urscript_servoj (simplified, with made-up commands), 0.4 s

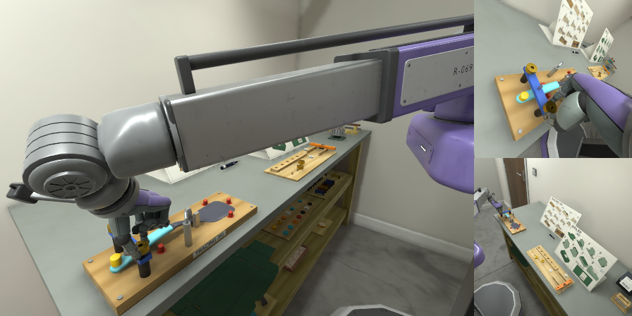R joints -49 81 255 -32 -98 118, 584 450 86, 0 0 -100, 36 -93 0, 3, tips 14 30 121, 15 64 123, 7 32 71, -8 28 65, -17 31 57. Torso joints 704. Base. Camera 283 664 358, 43 -84 -32, -89 -46 -1
servoj([-0.8502, 1.4134, 0.255, -0.5669, -1.7159, 2.0536])
rq_move(247)
set_thumb([0.014, 0.030, 0.121])
set_index([0.015, 0.064, 0.123])
set_middle([0.007, 0.032, 0.071])
set_ring([-0.008, 0.028, 0.065])
set_little([-0.017, 0.031, 0.057])
set_torso([0.704])
set_base([0.000, 0.000, 0.0000])

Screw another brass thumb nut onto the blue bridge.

servoj([-0.8273, 1.4195, 0.287, -0.4656, -1.8677, 2.3021])
rq_move(255)
set_thumb([0.020, 0.066, 0.102])
set_index([0.023, 0.026, 0.106])
set_ring([-0.008, 0.028, 0.064])
set_little([-0.016, 0.031, 0.057])
set_base([0.000, 0.000, -0.0004])
